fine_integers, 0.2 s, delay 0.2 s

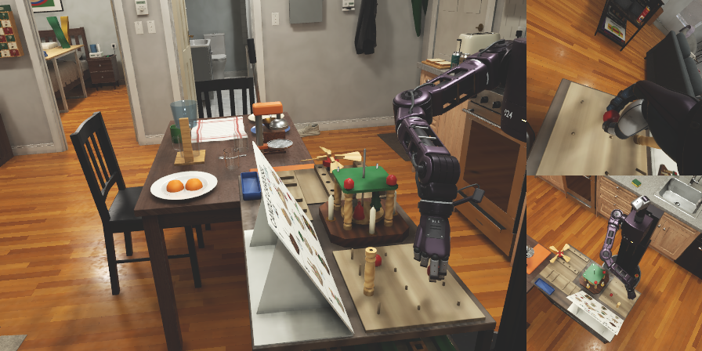R 416 247 80, -9 -19 -98, 40 89 -21, 18, tips 13 23 104, 19 52 105, 6 55 105, -8 36 47, -18 35 43. Base. Camera 800 914 617, -6 -91 -40, -99 9 -5
41623,24715,8000,-6510,-30051,3240,1774,1258,2346,10385,1929,5232,10515,578,5530,10475,-819,3614,4689,-1805,3478,4273,0,0,0

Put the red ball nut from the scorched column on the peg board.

41668,24612,3338,-6836,-30211,2633,296,1258,3147,10284,1925,4665,10360,559,5072,10316,-825,3624,4656,-1775,3480,4281,18,-14,2
